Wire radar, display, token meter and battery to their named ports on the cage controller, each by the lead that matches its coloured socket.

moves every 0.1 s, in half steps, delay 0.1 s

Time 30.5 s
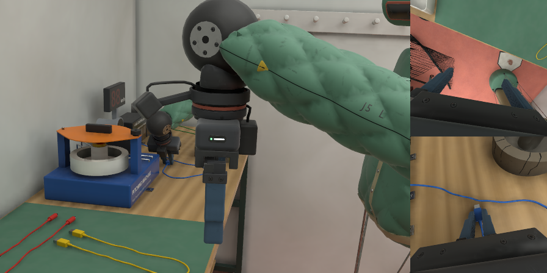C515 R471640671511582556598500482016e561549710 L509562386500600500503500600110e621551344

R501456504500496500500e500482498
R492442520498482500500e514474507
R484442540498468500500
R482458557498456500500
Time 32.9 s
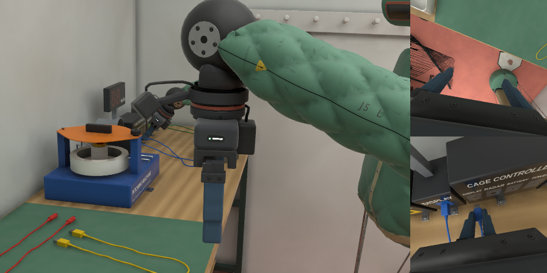C515 R442631718441580510517500599015e595549728 L509562386500600500503500600110e621551344

hold
hold
hold
hold
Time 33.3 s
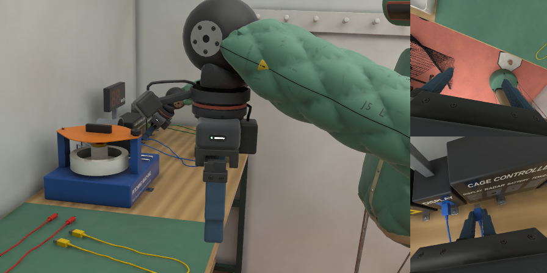C515 R442631718441580510517500599015e594549728 L509562386500600500503500600110e621551344

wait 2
R500496500
R496494499
R492494500
R490494502
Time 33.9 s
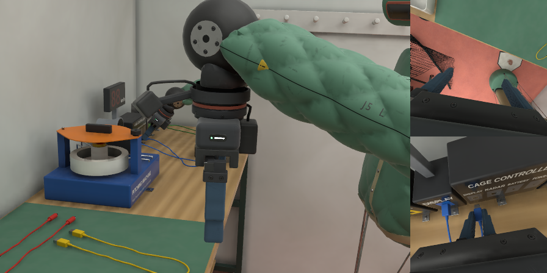C515 R441631718441580510517500599015e594549727 L509562386500600500503500600110e621551344

R490496502
R490496502
R492496502
R492496502
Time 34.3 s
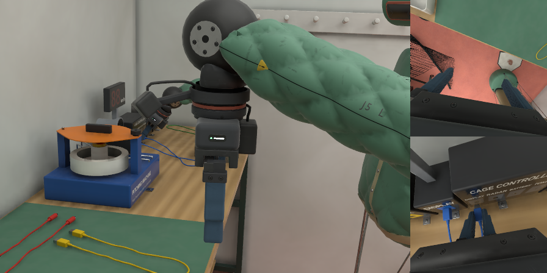C515 R438631718441580510517500599015e592549726 L509562386500600500503500600110e621551344

R492498502
R490498502
R490494502
R490494502
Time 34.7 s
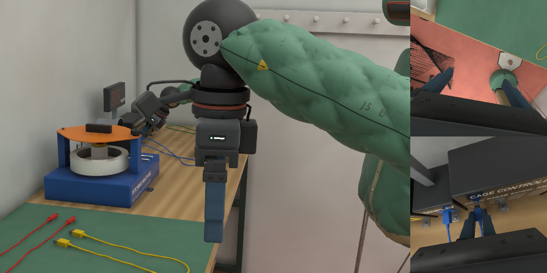C515 R436631719442581510517500599015e589549726 L509562386500600500503500600110e620551344

R486494503
R484496503
R480496504
R479496505
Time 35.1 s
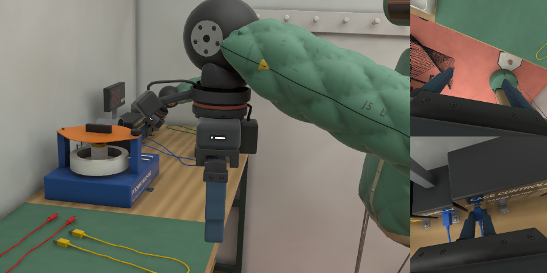C515 R435631719443581509517500599015e587549725 L510562386500600500503500600110e620550344

R480496504
R477496505
hold
R500498502500500502500
